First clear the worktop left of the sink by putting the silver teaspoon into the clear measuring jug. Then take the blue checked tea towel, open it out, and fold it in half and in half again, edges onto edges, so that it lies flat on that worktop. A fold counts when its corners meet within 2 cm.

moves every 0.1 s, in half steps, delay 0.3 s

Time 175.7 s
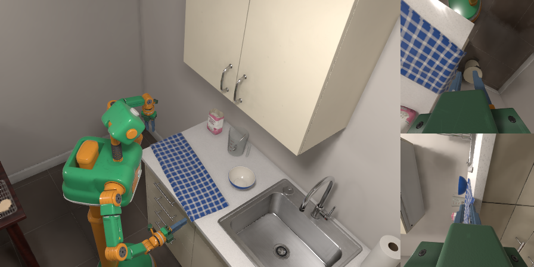C545 R508899502576502565498600498012e434863437 L449884644503600502405502532026e407818612

R499502499501500499518 L508496491499496501510
L521494484496490501500
R501502499500502500500 L537490474493482501500
R503504497500502500500 L552486467489478503500
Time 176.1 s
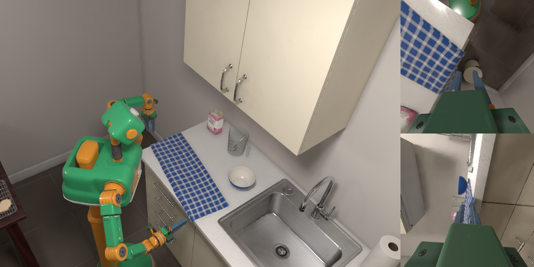C545 R508899502576502565499600499014e434863437 L450883644503600501405502531034e407818613

R500504497501502499500 L561484462486474503500
R500504497501502499500 L564484459486472503500
R500504497501504499500 L565482457487470501500
R500504497 L565482457486472500500
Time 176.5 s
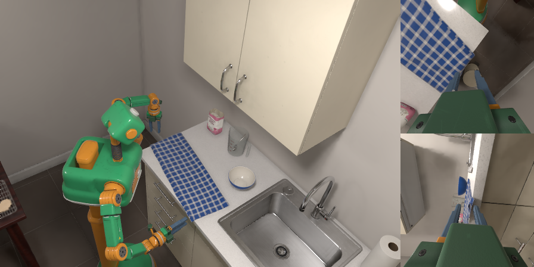C545 R508899502577501564499600499030e434864437 L460881638501600495401501516036e415817617

R500504497 L565482457486472500500
R500504497500502500500 L563484456486470500500
R501506499 L563486453486470497500
R501506499 L562486452486470494500
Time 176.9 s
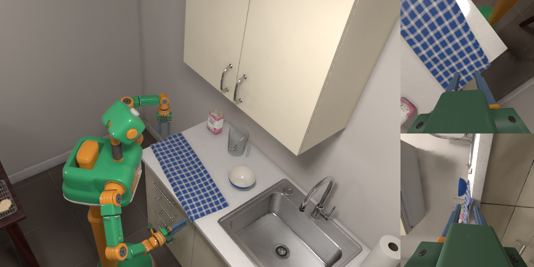C545 R509900502578500563500600500030e434865438 L474877629501599486400500495036e425817620

R501504499501502499500 L561488450486472494500
R499504499 L561488450487472496500
R499506499 L561488450487470496500
R501506499 L562490449487470493500
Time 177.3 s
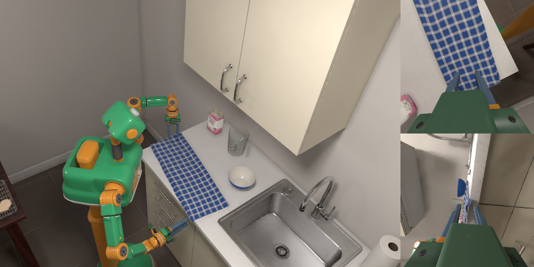C545 R509901502579500562500600500030e434866439 L487875620506597477404500473036e434820622

R503504500 L563494442486474492500
R503502500500502500500 L563498433486478492500
R503500500 L565504423484484490500
R501500501 L566508414484486487500
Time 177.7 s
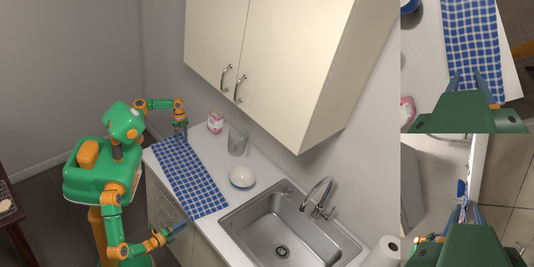C545 R510902502579500561500600500030e435867440 L501873609515594471411500454036e442823623

R503502503 L566510408484488487500
R504502501 L566510408484488487500
R504500501 L568510409484488487500
R503500503 L568512409484490487500
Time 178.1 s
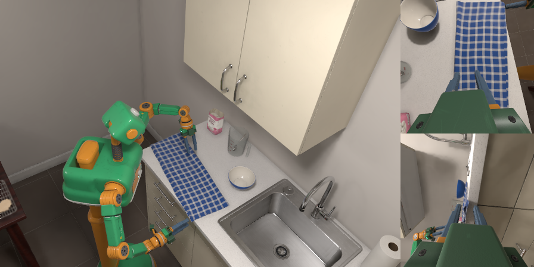C545 R511903503580500561500600500030e435868441 L515875591524590463417500445036e451828622

R503500503 L565512409484490487500
R503500503 L562514412487490487500e551526472
R501500501 L559518418489492489500e549524467
R501500501 L558522422490494490500
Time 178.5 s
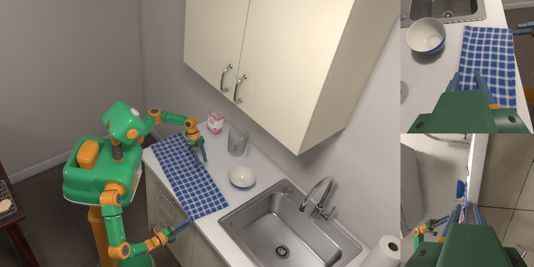C545 R512903503579500561500600500030e436868442 L529878572534583456421499438036e462834617

R501500501 L555522425493494490500
R503498503 L554524426493494490500
R501498501 L554524426491494489500
R501500501 L554524426493494490500
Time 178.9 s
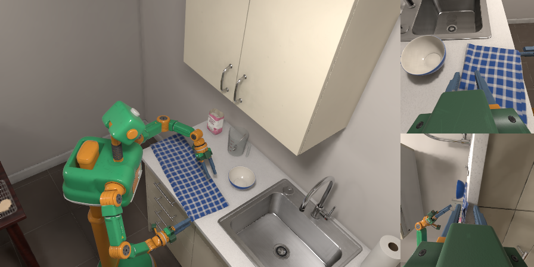C545 R513903504579500561500600500030e437868442 L542883555541578452425499434036e473840609

R501500501 L551522429493496490500
R503498503 L548520435496496490500
L537516452497496492500
R499500501 L523510469497496494500
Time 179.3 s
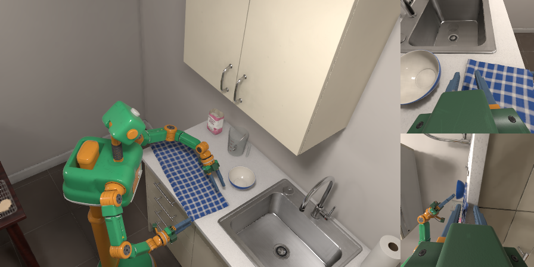C545 R514903504579500561500600500030e437869443 L553889540546573449427498431036e482845596

L510504487499498496500
hold
hold
L499500501
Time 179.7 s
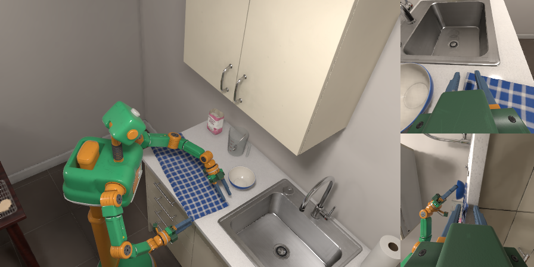C545 R514903505579500561500600500030e437869443 L559891532550570449429499430036e485847589

hold
hold
hold
hold
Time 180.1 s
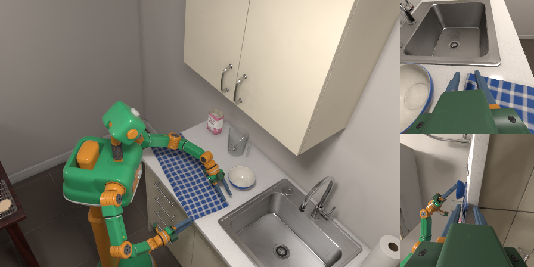C545 R514903505579500561500600500030e437869443 L559891532550570449429499430036e485848589

R497498503 L496498501
hold
R496498501 L496498501
hold
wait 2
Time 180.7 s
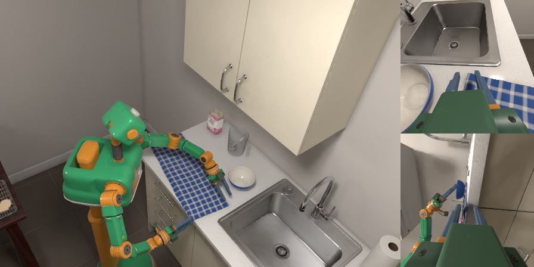C545 R514903505579500561500600500030e437869443 L559891532550570449429500430036e485848589

R501500501 L499506499500502500492
R503500503 L501514496499504501500
R506498506 L504522493497504503500
R507498507 L504528490496506504500
R506498506 L503526492496506504500
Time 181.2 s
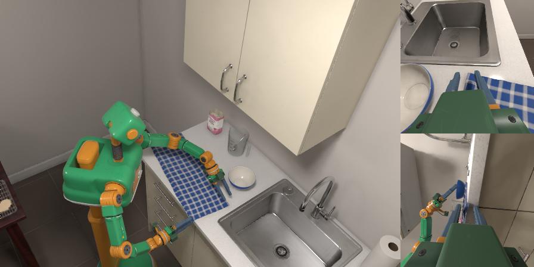C545 R514903505579500561500600500030e438869443 L559892532549570448428499431028e485848588

R503500503 L501518496497504503500
R500500503 L499508499
hold
L496498499
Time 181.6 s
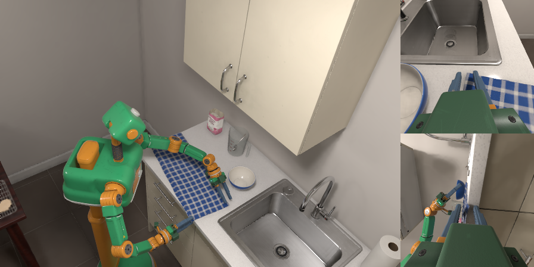C545 R516903506579500561500600500030e439869444 L561898530545570444425495434028e487850582

hold
R499500499500500500470 L497500500
L497506500
L497510500
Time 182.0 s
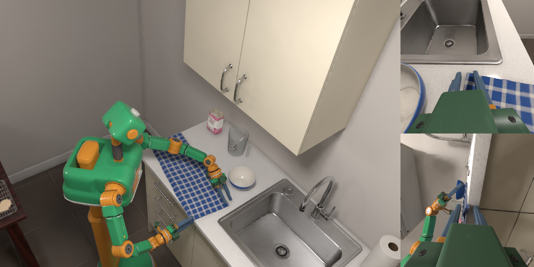C545 R516903507579500561500600500030e439869444 L561898530544570444425495434028e487850582

L497510500
L497508500
L497504500
hold
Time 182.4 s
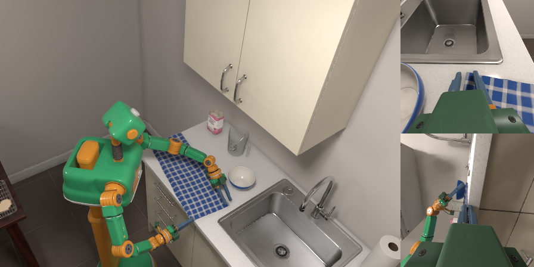C545 R516902507579499561500600500003e439869444 L561900530545570444425495434028e487850581

hold
R497498500 L496504499
R497492500 L493508499
R497484500 L493506499
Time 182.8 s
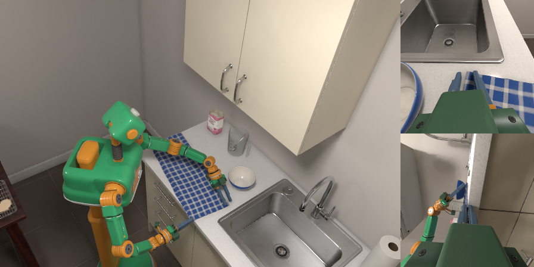C545 R516902507579499561500600501003e439869444 L561901530545570444425495434028e487851581

R499478501 L496504499
R501482504 L497504500
R507488507
R509494508 L496502501
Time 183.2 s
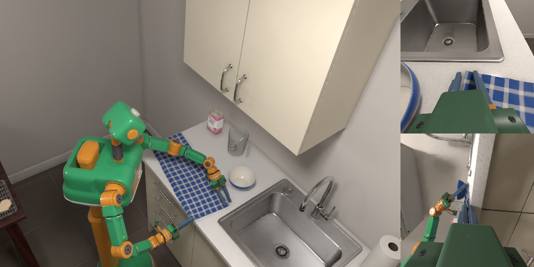C545 R516900507579500561500600500003e438868443 L560902530545570444425495434028e486852581

R509498508
hold
R501498501
L497500500
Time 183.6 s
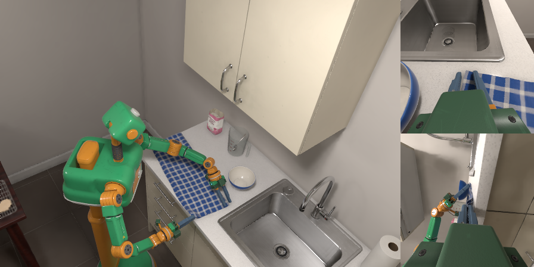C545 R518898508579500561500600500003e439869443 L560903530545570444425495434028e486852580

hold
hold
L497504500
hold
L497504500
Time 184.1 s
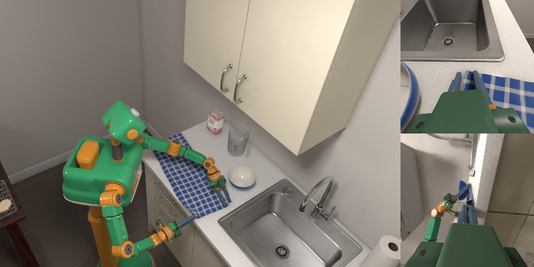C545 R519898508579500561500600500003e439869444 L560903530545570444425495434028e486852580

hold
hold
L497504500501500501472
hold
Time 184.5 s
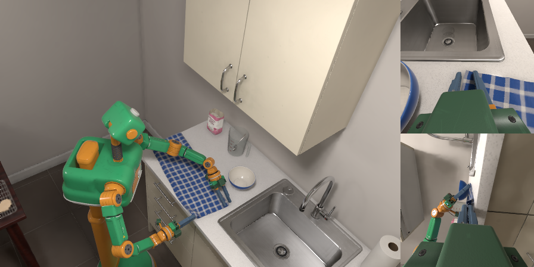C545 R518898508579500561500600500003e439869444 L560903530545569444425495434028e486852580

hold
L499506501
hold
hold
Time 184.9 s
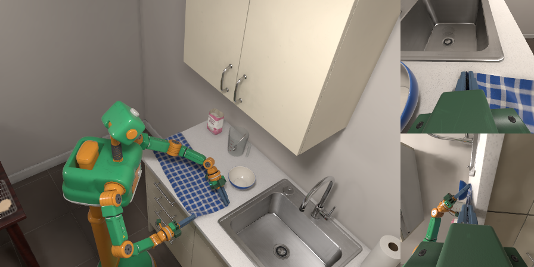C545 R518898508579500561500600500003e439869444 L560903530544570444425494434003e486852580

hold
hold
hold
hold
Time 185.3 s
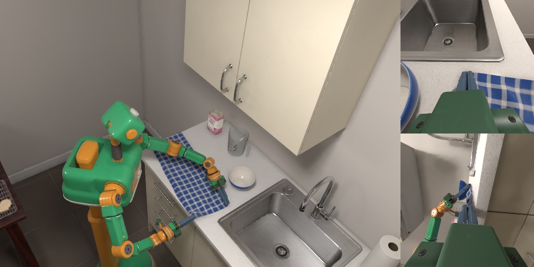C545 R518898508579500561500600500003e439869444 L560903530544569444425494434003e486852580

hold
hold
hold
hold
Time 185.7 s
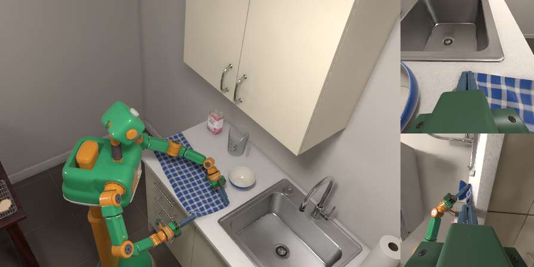C545 R518898508579500561500600500003e439869444 L560903530544570444425494434003e486852580

R501494501499500501500 L499496501501498499500
R501484501496500504500 L499484501500494497500
R501468501494500506500 L497462500499492496500
R500456500494502509500 L494444500497490494500
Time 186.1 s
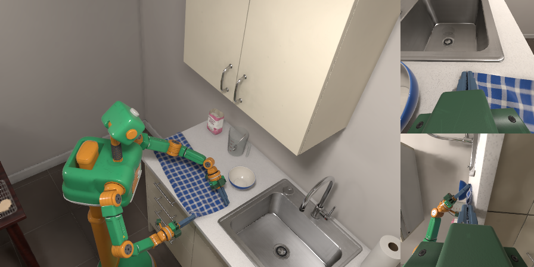C545 R519898508579500561500600500003e439869443 L560903530545570444425495434003e486852580

R497450506494500509500 L494440500497490494500
R492444517497494506500 L494444500496492493500
R499450507497498506500e451546547 L496448499494492494500
R504444496496504510500e461546560 L497438500496492493500
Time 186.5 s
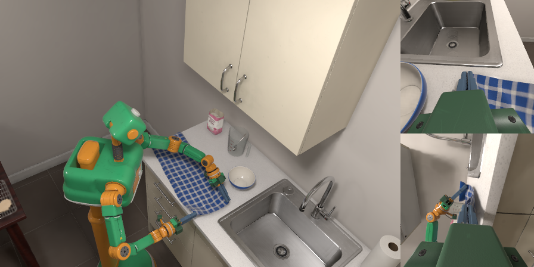C545 R520890509579508560493600496003e434868441 L561893530551568447430497428002e485849587

R507424490493510516500e490534555 L496416501494492489500
R504402496494508517500e528522542 L496398501493490487500
R504394496497508517500e564506527 L494390500491490486500
R501392499499506518500 L494388500491490486500
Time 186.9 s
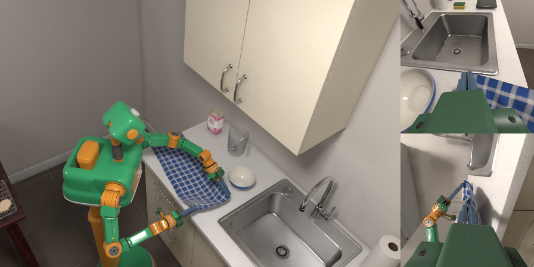C545 R520876510578516561486599493003e427877452 L560879530558563448435498424002e485846592

R500392500499504518500 L496390501491490486500
R500392500500504514500 L496390501490488484500
R500390503503504511500 L496388501490488484500
R499388504507504507500 L494386503490488482500
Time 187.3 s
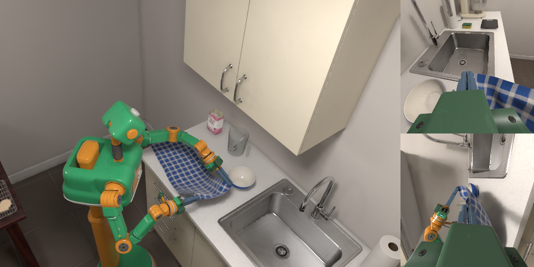C545 R520853510577528557472596491003e445874455 L560856531568553450441500419002e485839595

R497386503511502503500 L494386503490488479500e506464497
R497384503514502500500 L496386501489486477500
R497382503516504496500 L496384501487486476500
R500382503517504494500 L496386501489486475500
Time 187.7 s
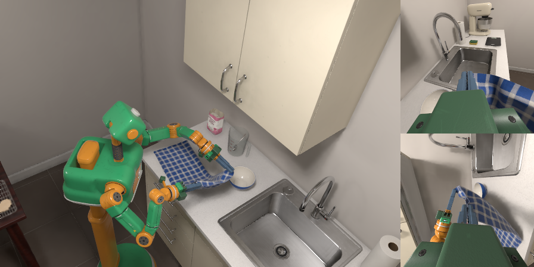C545 R520830511576532557465594494003e466858457 L560832532579541454449501414002e486832595

R499382504518502496500e527412504 L496384504490484476500
R497384503517502497500 L496386504489484477500
R499384501517504494500 L494386503487486476500
R499386501517502494500 L494388503489486475500
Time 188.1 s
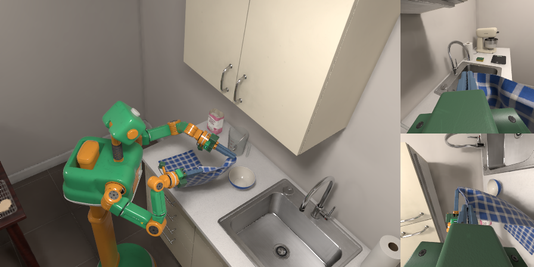C545 R520806512577525558466594505003e475838459 L560807532589523460459502409002e488825591

R499392501518502493500 L496392504491488475500
R500398500518502493500 L497398503493488476500
R500404500517502491500 L499404501494490477500e496464476
R500406500518502490500 L497408500496490476500
